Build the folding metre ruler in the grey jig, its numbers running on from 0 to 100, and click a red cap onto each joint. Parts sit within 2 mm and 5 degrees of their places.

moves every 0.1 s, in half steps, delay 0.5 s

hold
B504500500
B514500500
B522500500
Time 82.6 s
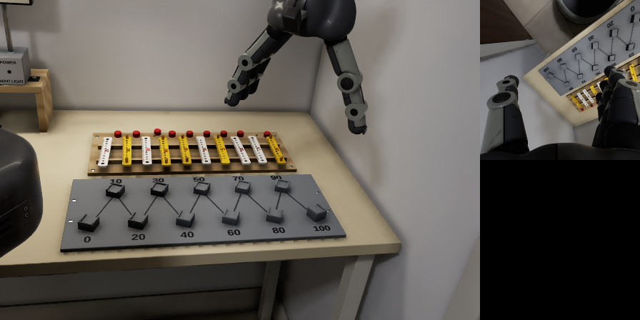C530 R531569410500600500412500547152t500408676i530590678m500590678r470590678e465444362

B520500500
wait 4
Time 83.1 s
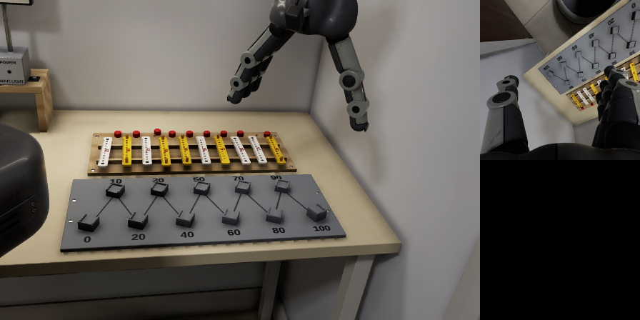C530 R533569415500600500412500547152t500408676i530590678m500590678r470590678e467444367

hold
Ri500504499r500504499
Ri500514494r500514494
Ri500522488r500522488
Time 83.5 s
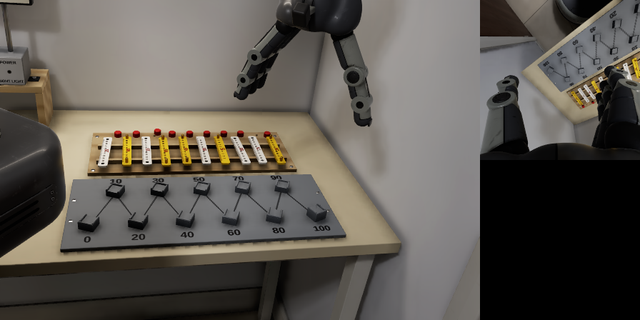C530 R534569417500600500412500547152t500408676i530590678m500590678r470590678e469444369

R500500500i500520488r500520488
Ri500516489r500516489
Ri500513489r500513489
Ri500510492r500510492
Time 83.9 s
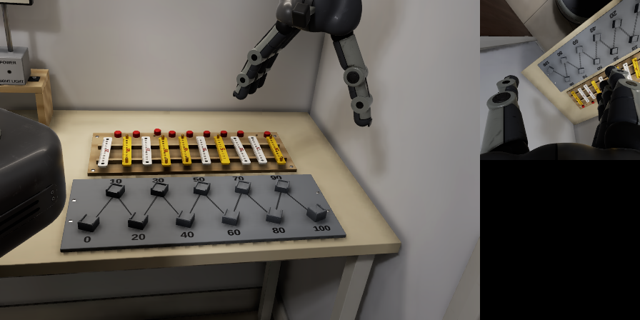C530 R534569417500600500412500547152t500408676i530593677m500590678r470593677e469444369

hold
Rt500502500m500499500
R499502506t500510500m500490500
R501506514t500512500m500488500
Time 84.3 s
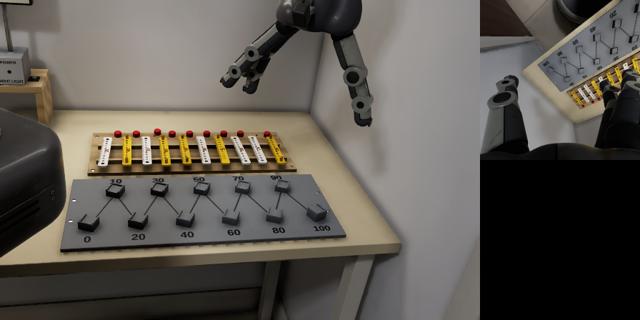C530 R534569417500600500412500547152t500407676i530617664m500590678r470617664e469444369

R502510524t500511499m500489499
R503512533500498500500t500509499m500490499
R501514540500496500500t500507500m500489500
R502518544500496500500t500506500m500488500
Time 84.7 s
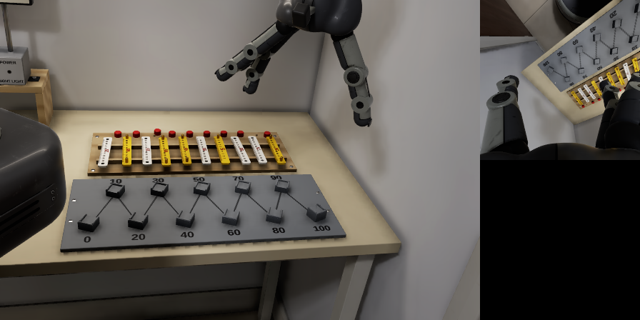C530 R534569417500600500412500547152t500411676i530625657m500586679r470625657e469444369

R502518547500494500500t500507500m500488500
R502520547502494499500t500507500m500488500
R502520544502492499500t500508500m500488500
R502520544500492500500t500508499m500488500
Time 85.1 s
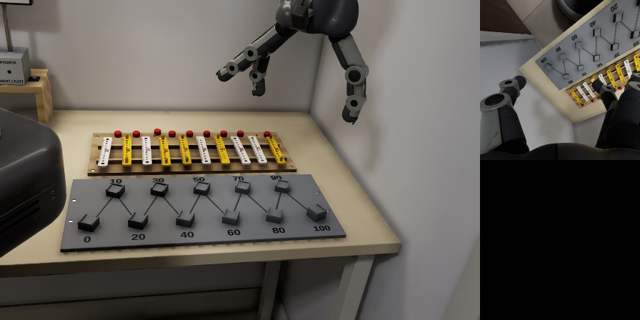C530 R535572424500600500411500545124t500424676i530625657m500571678r470625657e472447374

R503520546500492500500t500509500m500488500
R503522546503490500500t500509500m500488500
R502522544503490500500t500510500m500488500
R501524543500490500500t500510500m500488500
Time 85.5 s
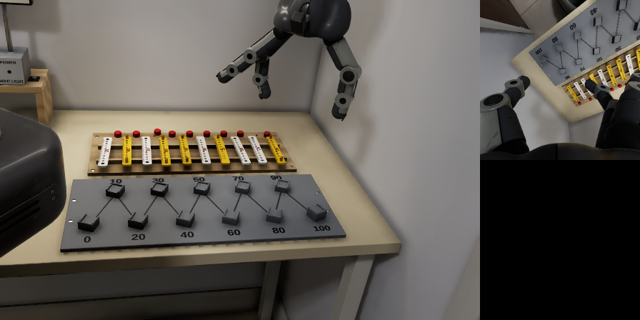C530 R535576433500600500409500542104t500430676i530625657m500558678r470625657e474450378

R501524543500490500500t500510500m500488500
R502524544502490499500t500511500m500488500
R504524543502488499500t500511500m500488500
R502526542500488500500t500512500m500490500
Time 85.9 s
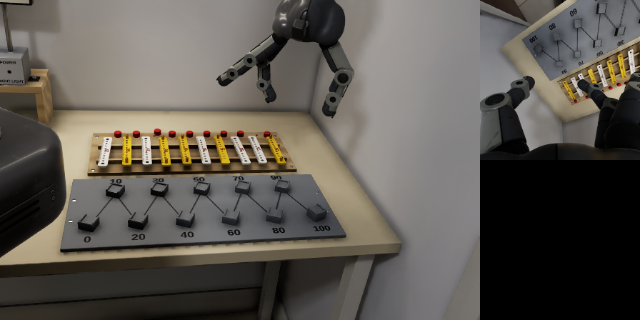C530 R536580443499600500406499535080t500440676i530625657m500543678r470625657e478455385

R502528542501488502500t500512500m500495500
R501530543503486500500t500512500m500497500
R501530540502486499500t500513500
R501530540500486500500t500513500
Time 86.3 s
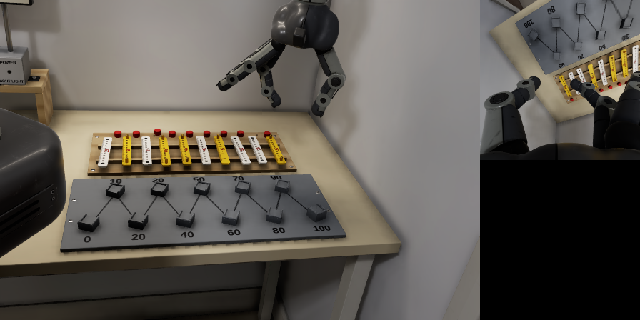C530 R536586453499600500404499528053t500452676i530625657m500529678r470625657e482461391

R503530539500486500500t500503499m500494498
R503532536502486499500t500501500m500499500
R502534534503486500500t500503499m500497499
R502538534501484502500t500512497i500497502m500487495r500497502
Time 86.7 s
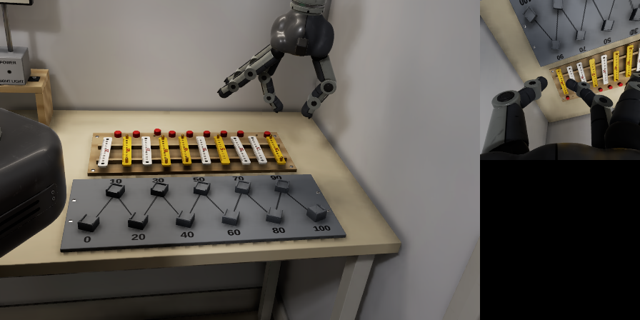C530 R537592462498600500402498518033t500465676i530625657m500521678r470625657e485469397

R502540532500484500500t500505500i500500499m500502501r500500499
R501540530502484499500t500504499i500500499m500497499r500500499
R501540527502484499500t500499501i500503497m500508503r500503497
R500544523501484502500t500499501i500503497r500503497
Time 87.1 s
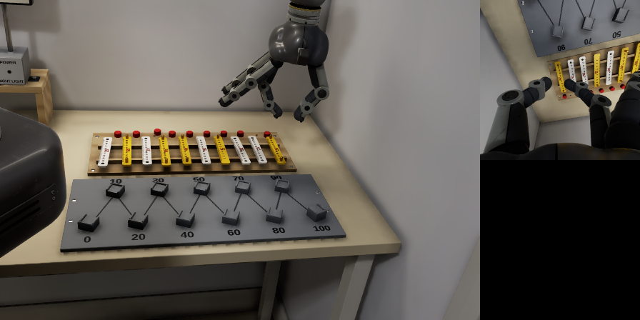C530 R537599471498600500400498507023t500472676i530625657m500518677r470625657e488477403

R501542517501486502500i500506495r500506495
R502534512502490499500
R499522506i500505496r500505496
R498518501i500503497r500503497
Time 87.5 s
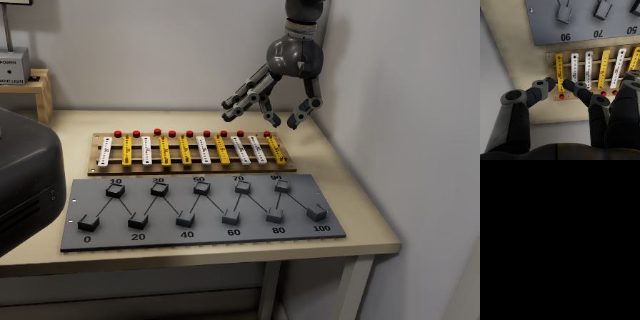C530 R538609478498600499400498493012t500479675i530619662m500515677r470619662e492489409

R501510502
R500504500
hold
R500500500
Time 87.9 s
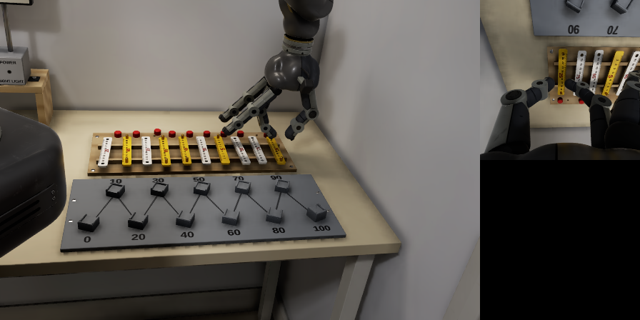C530 R538617481497600499401497485018t500478676i530623658m500519678r470623658e493496411

hold
hold
Rt500499500m500502500
R498500497500498500500t500498500m500503500
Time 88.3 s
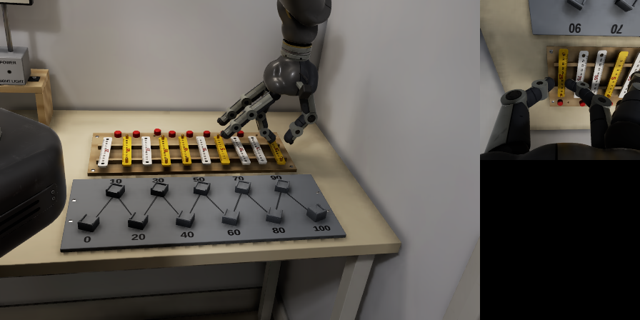C530 R538618481498600500401498486018t500478676i530625657m500519678r470625657e494497412

R493500495
R493502495
R497506500
R500510500
R500512500
R500512500
R500512500
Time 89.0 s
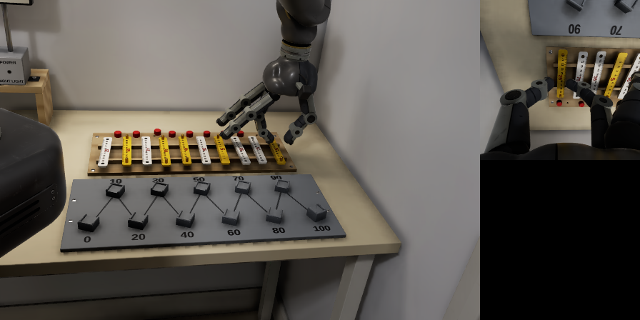C530 R537618481498600500401498485022t500476676i530625657m500522678r470625657e493496411

R500512500
R500510500
R500510500
R500510500
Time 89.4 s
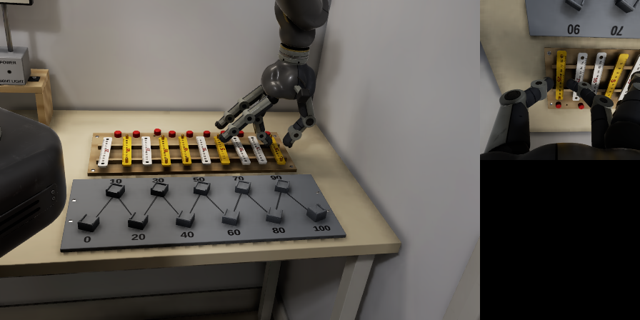C530 R537620481498600500401498485023t500476676i530625657m500522678r470625657e494497412

R500508500
R500506500
R499506498
R499506498
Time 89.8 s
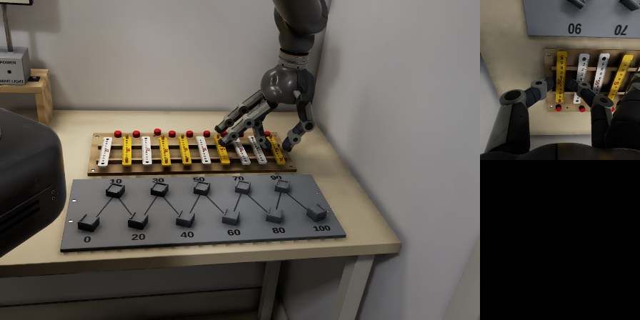C530 R537623481498600500401498485023t500476676i530625657m500522678r470625657e494499412

R500504500
R500506500
hold
R500500500
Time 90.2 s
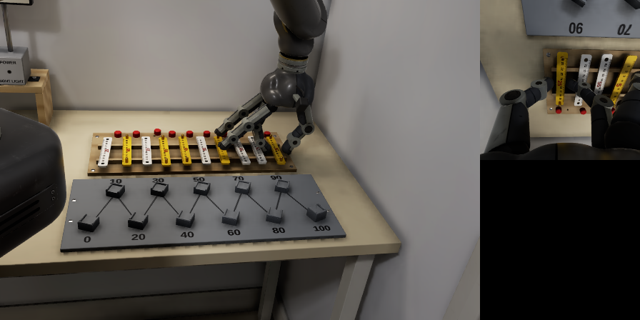C530 R537625481498600500401498485023t500476676i530625657m500522678r470625657e494500412

Rt500498501
hold
hold
hold
hold
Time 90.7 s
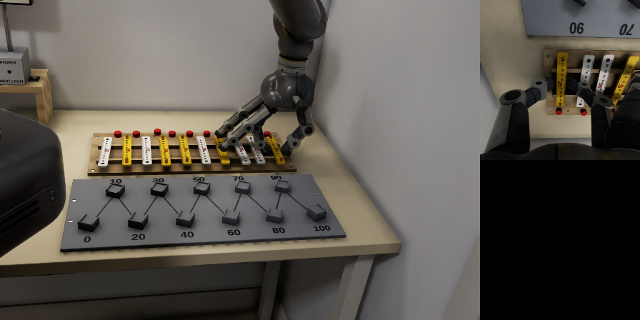C530 R537625481498600500401498485022t500477675i530625657m500522678r470625657e494500413

R499500498t500504500m500495500
Rt500505500
Rt500505500m500495500
Rt500505500m500495500
Rt500502499i500499501m500496498r500499501
R498502501t500502499i500494505m500495498r500494505
R497496500i500493506r500493506
R496478498i500492506r500492506
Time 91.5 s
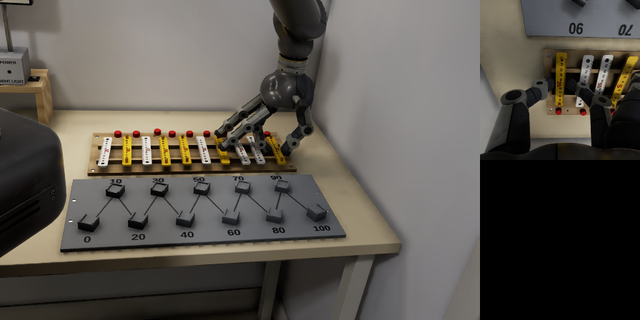C530 R537625481498600500401498485017t500478676i530625657m500519678r470625657e494500412

R488464489i500492506r500492506
R470456472500502500500
R451460455498506501500i500496503r500496503
R437470440498510501500
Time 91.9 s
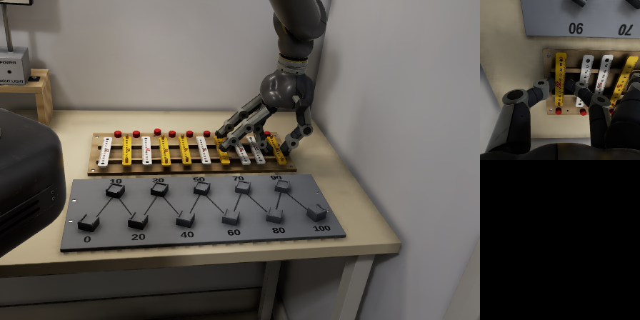C530 R537625481498600500401498485015t500480676i530621660m500518678r470621660e494500412

R428480432498512501500
R425486432498512501500
R425490432498512501500
R424494430500512503500
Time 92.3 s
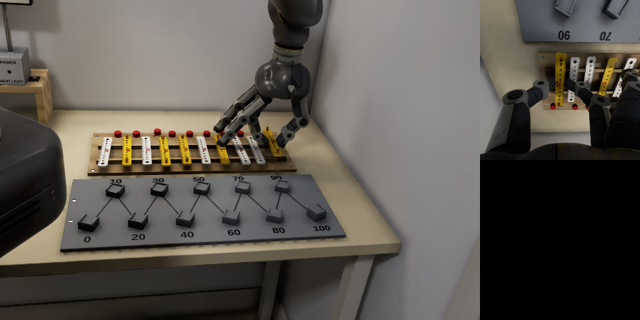C530 R530617475498600500401498487015t500480676i530613666m500518678r470613666e491487408

R425498429498512501500i500499501r500499501
R427500431498514501500
R425502432498514501500e459460481
R424504430498514501500e459464484
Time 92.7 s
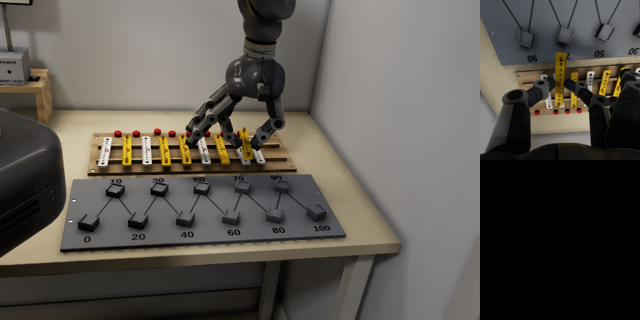C530 R514613460498600500400498496015t500480676i530612667m500518678r470612667e484471401

R424506430498514501500e463470486
R425510432498516501500e467476491
R432516437498516501500e473484496
R445520447498512501500e481494502
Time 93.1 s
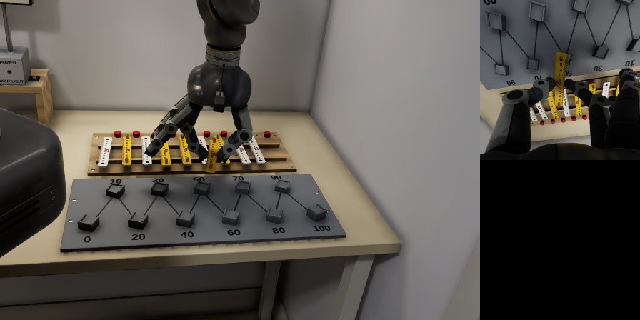C530 R500613446497600500400497505015t500480676i530611668m500518678r470611668e478463397

R459524461498510501500e489502509
R478524479e500510516
R491520492e504512515
R498514497e505508509
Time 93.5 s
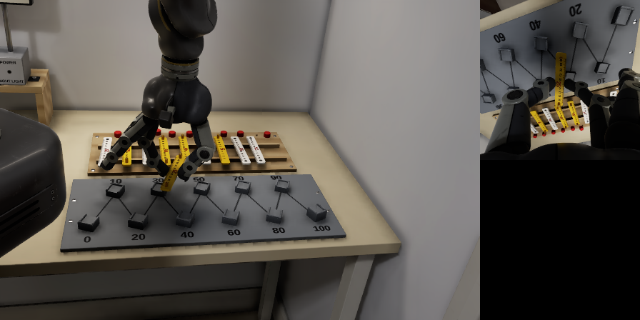C530 R483615431497600500401497517015t500480676i530611668m500518678r470611668e469456394

R500506500e504504505
Re501500502
hold
hold
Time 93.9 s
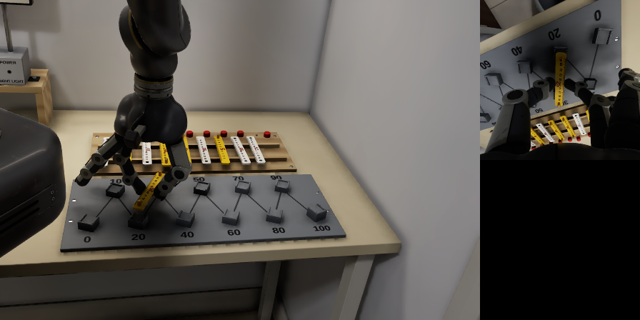C530 R475621424497600500403497523015t500480676i530611668m500518678r470611668e467457396

R500504497502502499500
R500508497
R499510498
R500510500
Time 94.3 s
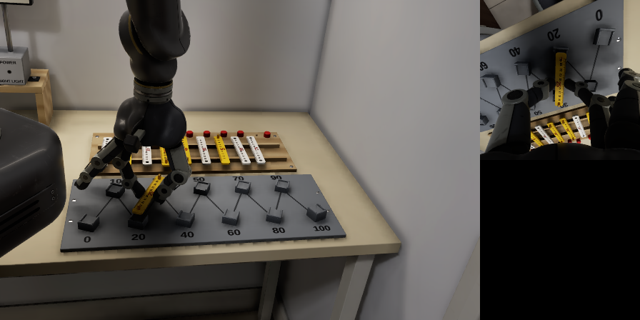C530 R475621424497600500403497523015t500480676i530611668m500518678r470611668e467458397

R500508500
R500508500
R500506500
R500504500
hold
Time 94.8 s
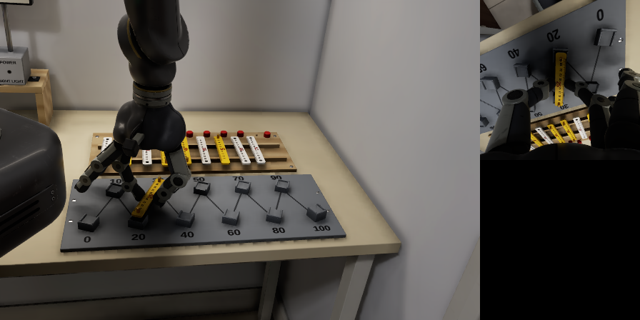C530 R475623423497600501403497524015t500480676i530611668m500518678r470611668e468459399

hold
Rm500497499
R500500500t500501500m500499500
Rt500499500m500501500
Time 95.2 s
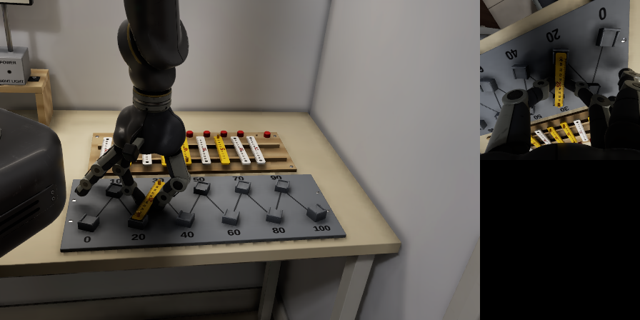C530 R475625424498600501403497524014t500480676i530611668m500517678r470611668e468460399

R500500500t500498500m500502500
R500498500t500496500m500503500
R500494500t500495500m500504500
R500480500t500497500i500504497m500504500r500504497
R497468505t500498500i500509494r500509494
R488458527500496500500i500510492r500510492
R479458550500490500500i500509493r500509493
R471468572500484500500i500506495r500506495
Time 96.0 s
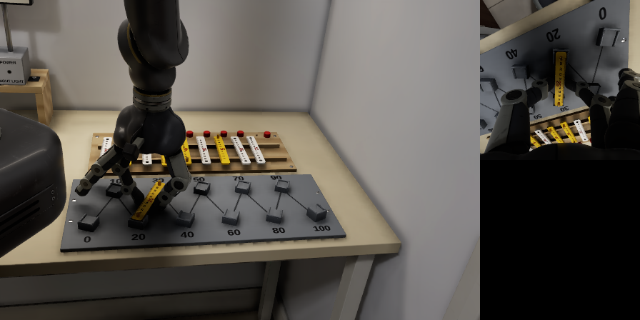C530 R475624424498600501403497524020t500477676i530611668m500520678r470611668e468460399

R465482584500480500500
R464492590500478500500i500501499r500501499
R463496591500476500500
R463502588500474500500i500502498r500502498e482528542
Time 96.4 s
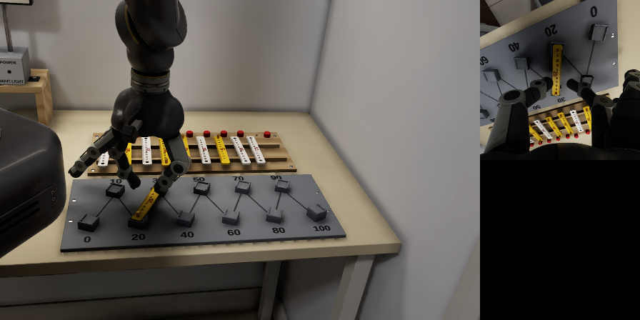C530 R474617428498600501402497521026t500474676i530619661m500523678r470619661e465455395

R463508588501472502500e484532544
R469514576501476502500e490534539
R476516557500480500500i500503497r500503497
R488518533502488499500
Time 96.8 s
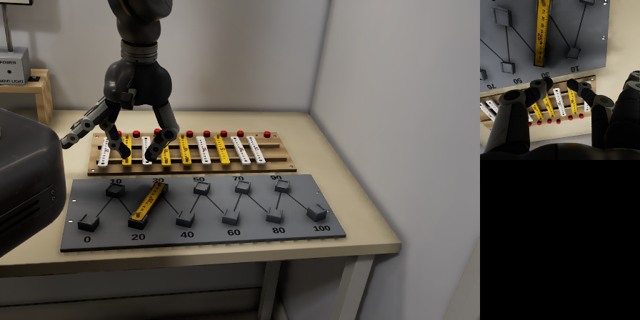C530 R466613446498600500400498506026t500474676i530623659m500523678r470623659e459456399

R494520515503494500500
R498516504
hold
hold
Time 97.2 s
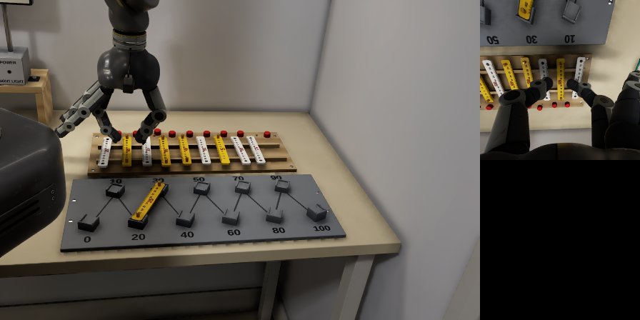C530 R459615464497600499401497487026t500474676i530623659m500523678r470622659e455463408

R500500500
hold
hold
R500506500t500501500i500502498m500499500r500502498
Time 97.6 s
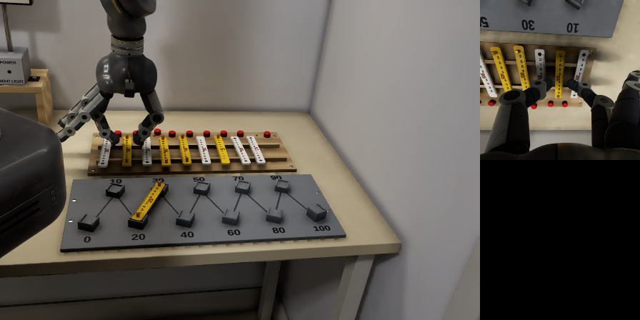C530 R457619467497600500402497482026t500474676i530622659m500523678r470622659e455467412

R499512498t500504498i500501499m500494498r500501499
R499518498499500498500t500501500i500502498m500499500r500502498
R500520500t500505499i500502498m500494498r500502498
R500520500t500508498i500498501m500489497r500498501
R500516500t500501500i500503497m500498500r500503497
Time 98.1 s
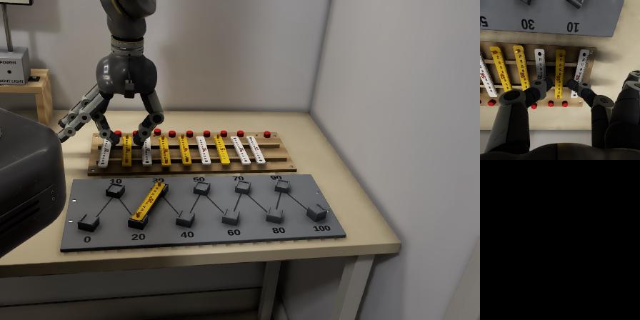C530 R457619467497600500402497482026t500474676i530622659m500523678r470622659e456468412

R500510500t500498501i500503497m500505502r500503497
R500508500t500496502i500507494m500508503r500507493
Rt500497501m500506502
Ri500505496m500502500
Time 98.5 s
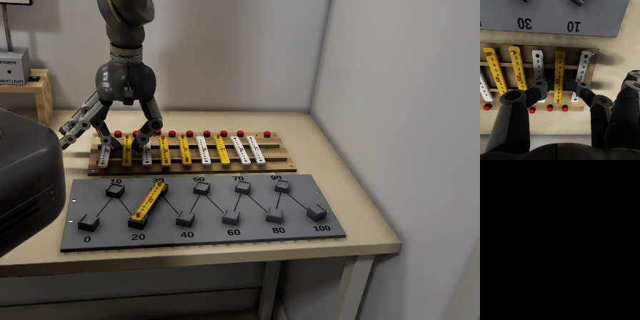C530 R457623467498600499402498482017t500478675i530621661m500518677r470621661e455470415

Ri500504496
Ri500502498m500499499
Rt500503500m500495500
Rt500504500
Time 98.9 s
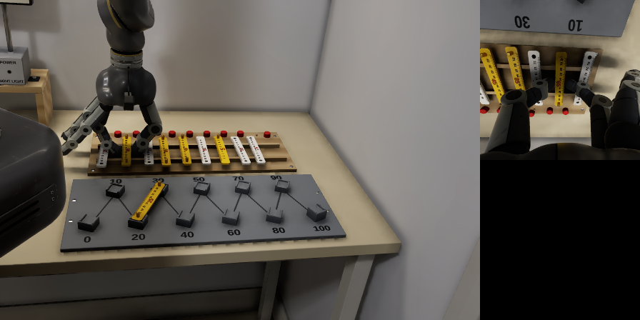C530 R457625467498600500402498482020t500478676i530621660m500522679r470619662e455472416

Rt500505500m500495500
Rt500502500m500499500
Rt500502499i500498502m500495498r500505496
Ri500494505r500502498
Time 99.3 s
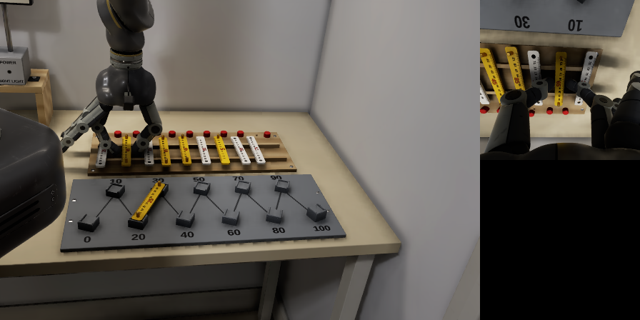C530 R457625467498600500402498482020t500478676i530624657m500521678r470619662e455472416

R500498500t500503499i500493506m500494498r500499500
R502484499r500498502
R508468494i500495504
R526460482500504500500r500502498
R547458473500506500500
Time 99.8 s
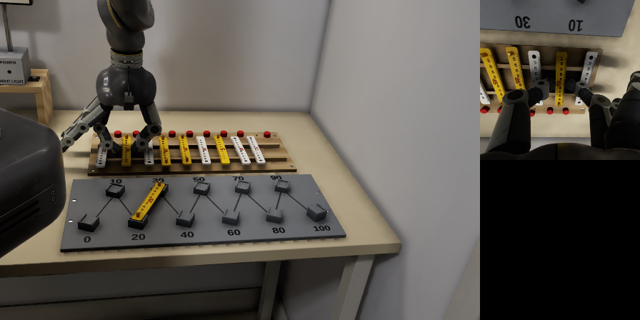C530 R457625467498600500402498482015t500480676i530624657m500518678r470619662e455472416

R566466460498510501500
R577476452498514501500i500498501r500503498
R580486449500516500500
R583492450500516500500i500498501
